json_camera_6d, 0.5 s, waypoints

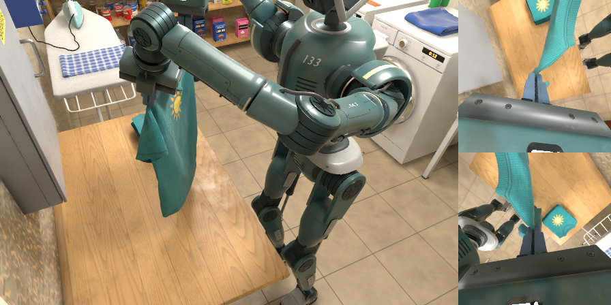R -118 -309 952, -7 80 60, -98 -16 10, 2. L -172 -115 756, -24 44 87, 95 29 11, 3. Base. Camera 928, 0 -74 -68
{"right": {"position": [-0.118, -0.309, 0.952], "rotation": [-0.178, 0.579, -0.795, -0.981, -0.165, 0.100], "gripper": 0.002}, "left": {"position": [-0.172, -0.115, 0.756], "rotation": [0.199, -0.849, 0.489, 0.951, 0.287, 0.112], "gripper": 0.003}, "base": [0.000, 0.000, 0.000]}

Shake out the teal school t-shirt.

{"right": {"position": [-0.103, -0.314, 0.974], "rotation": [-0.435, 0.531, -0.727, -0.890, -0.373, 0.261], "gripper": 0.000}, "left": {"position": [-0.228, -0.138, 0.796], "rotation": [0.469, -0.762, 0.446, 0.830, 0.553, 0.072], "gripper": 0.005}, "base": [0.000, 0.000, 0.000]}
